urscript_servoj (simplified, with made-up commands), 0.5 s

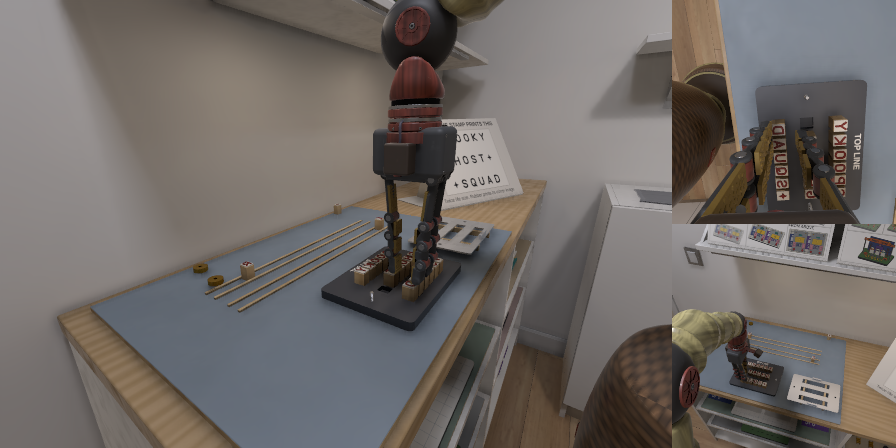R joints -37 -12 31 109 0 52 -74, 361 251 75, 0 -1 -100, 93 37 0, 28. Torso joints 91. Camera 68 533 261, 83 -47 -31, -50 -86 -3
servoj([-0.6493, -0.2150, 0.5485, 1.9088, -0.0065, 0.9009, -1.2917])
rq_move(202)
set_torso([0.091])

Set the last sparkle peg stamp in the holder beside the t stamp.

servoj([-0.4364, -0.0186, 0.5129, 1.6981, -0.0054, 0.9483, -1.2646])
